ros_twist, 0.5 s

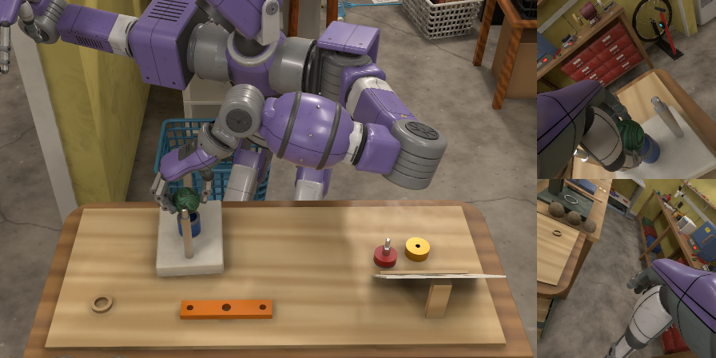R 318 -401 1153, 0 0 -100, 100 0 0, 96, tips 15 -12 123, 21 106 124, 4 106 125, -13 107 122. L 448 -2 1006, 0 0 -100, -40 92 0, 43, tips 15 -18 124, 21 -76 125, 4 -77 125, -12 -70 122. Base. Camera 1241 433 1827, -71 -25 -66, -33 94 0

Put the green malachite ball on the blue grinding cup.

right_twist: {linear: {x: 0.000, y: 0.000, z: 0.000}, angular: {x: 0.00, y: 0.00, z: 0.00}}
right_gripper: {position: 0.096}
right_thumb: {thumb_x: 0.000, thumb_y: 0.000, thumb_z: 0.000}
right_index: {index_x: 0.000, index_y: 0.000, index_z: 0.000}
right_middle: {middle_x: 0.000, middle_y: 0.000, middle_z: 0.000}
right_ring: {ring_x: 0.000, ring_y: 0.000, ring_z: 0.000}
left_twist: {linear: {x: -0.002, y: 0.002, z: -0.037}, angular: {x: 0.00, y: 0.00, z: 0.00}}
left_gripper: {position: 0.028}
left_thumb: {thumb_x: 0.000, thumb_y: 0.000, thumb_z: 0.000}
left_index: {index_x: 0.000, index_y: 0.000, index_z: 0.000}
left_middle: {middle_x: 0.000, middle_y: 0.000, middle_z: 0.000}
left_ring: {ring_x: 0.000, ring_y: 0.000, ring_z: 0.000}
cmd_vel: {linear: {x: 0.000, y: 0.000}, angular: {z: 0.000}}
